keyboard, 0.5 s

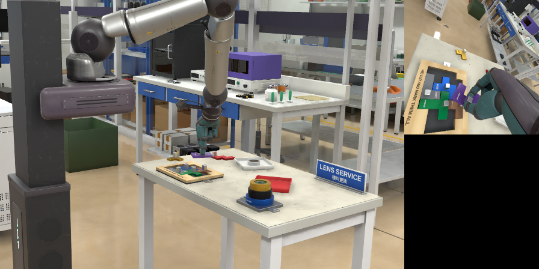R 10 460 1849, 0 100 1, -18 -1 98, 1, tips 15 35 125, 16 57 126, 7 44 65, -10 42 58, -21 41 53. Base. Camera 544, 0 22 98, 100 -2 0

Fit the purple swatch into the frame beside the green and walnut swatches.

> a2 f31 s41 q18 x1
